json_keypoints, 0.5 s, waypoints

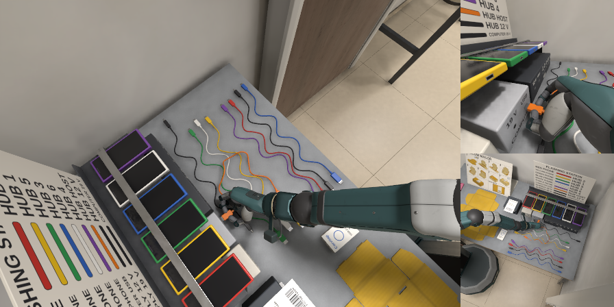R 615 488 26, 5 68 -73, 100 -6 1, 4, tips 19 32 107, 18 58 109, 6 45 62. Base. Camera 552 484 719, 26 -17 -95, -66 -75 -5
{"arm": {"points": [609.3, 406.7, 114.0, 602.7, 489.0, 26.2, 626.7, 487.6, 26.3], "thumb": [18.6, 32.4, 107.2], "index": [18.3, 57.5, 108.5], "middle": [6.3, 45.3, 62.4]}, "base": [0.0, 0.0, 0.000]}

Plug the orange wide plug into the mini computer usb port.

{"arm": {"points": [610.0, 410.1, 115.7, 605.8, 492.3, 27.8, 625.7, 491.1, 28.0], "thumb": [20.9, 51.3, 95.1], "index": [23.2, 38.2, 95.2], "middle": [6.3, 45.3, 62.0]}, "base": [0.6, 0.0, 0.000]}
